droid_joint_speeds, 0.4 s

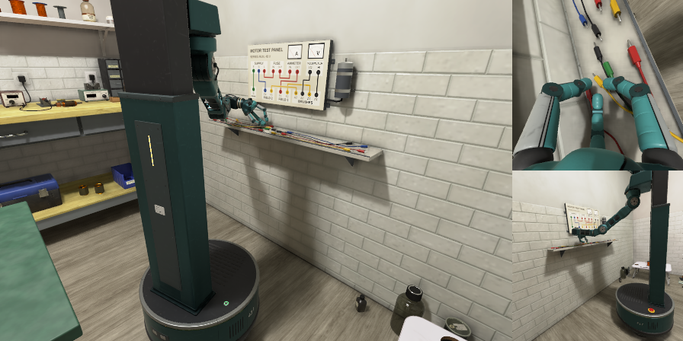R joints -24 48 50 -91 -103 -98, 619 8 839, 15 -74 -66, -14 64 -76, 21, tips 0 -19 152, 16 9 153, -16 9 152. Torso joints 501. Base. Camera -708 -665 1133, 82 44 -37, 48 -88 1

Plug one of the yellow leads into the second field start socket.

[0.08, 0.02, -0.16, 0.03, 0.06, 0.14, 0.85, 0.000, 0.000, 0.000, 0.000, 0.000, 0.000, 0.000, 0.000, 0.000, 0.000, 0.000, 0.000, 0.000]
